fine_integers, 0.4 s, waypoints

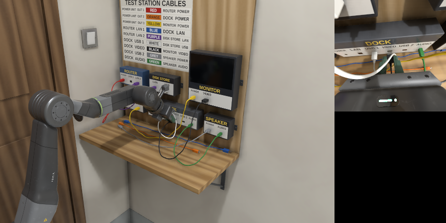R 736 -40 910, 73 1 -69, 1 -100 1, 19. Base. Camera -201 -777 1426, 72 58 -37, 63 -78 0
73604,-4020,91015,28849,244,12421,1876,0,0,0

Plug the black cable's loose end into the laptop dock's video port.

74603,-3984,91015,28809,247,12500,0,26,37,-2
